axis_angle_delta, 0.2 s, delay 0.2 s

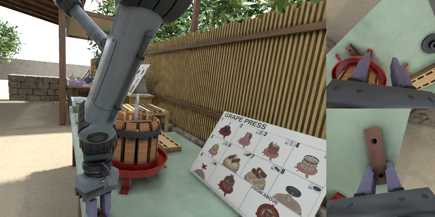R 8 -203 23, -3 -10 -99, -94 35 0, 25. L 354 66 212, 0 0 -100, 100 -1 0, 46. Base. Camera -334 -479 396, 92 35 -18, 37 -93 9

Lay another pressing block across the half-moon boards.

right position: 1.3 0.5 6.5; rotation: 0.01 0.01 1.00 4.4; gripper: 1.4
left position: -5.0 -0.9 -3.8; rotation: -0.35 -0.25 0.90 13.2
